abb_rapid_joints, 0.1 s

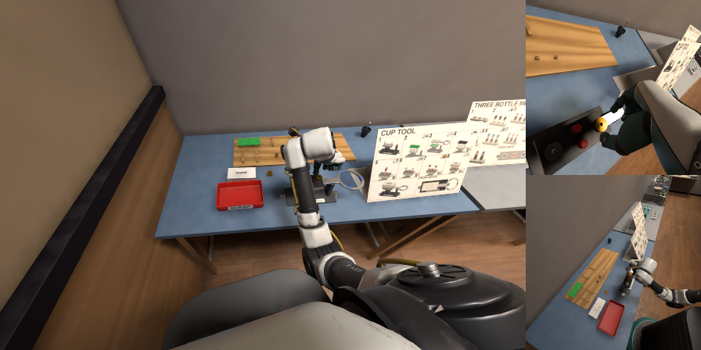R joints 19 5 112 -30 -110 47, 432 -341 165, 0 0 -100, 44 -90 0, 22, tips 15 22 124, 16 73 125, 6 44 74, -10 40 66, -22 39 60. Torso joints 444. Base. Head -15 50. Camera 65 -23 663, 62 -17 -77, -26 -97 0
MoveAbsJ [19.4,4.5,112.1,-30.2,-110.2,46.8], vmax, fine, tool0;
g_MoveTo 21.9;
Set_thumb [15.3,21.5,124.2];
Set_index [15.6,73.1,125.4];
Set_middle [6.1,43.8,74.1];
Set_ring [-9.8,40.3,65.9];
Set_little [-21.7,38.8,60.0];
Set_torso [444.4];
Set_base [0.0,0.0,0.0];
Set_head [-15.1,50.0];

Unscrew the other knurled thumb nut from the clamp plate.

MoveAbsJ [21.2,2.7,108.1,-35.6,-111.8,52.7], vmax, fine, tool0;
g_MoveTo 21.8;
Set_thumb [15.4,21.6,124.3];
Set_index [15.5,73.1,125.3];
Set_middle [6.0,44.1,73.5];
Set_ring [-9.8,40.4,65.2];
Set_little [-20.7,38.8,59.3];
Set_base [0.1,-0.1,0.0];
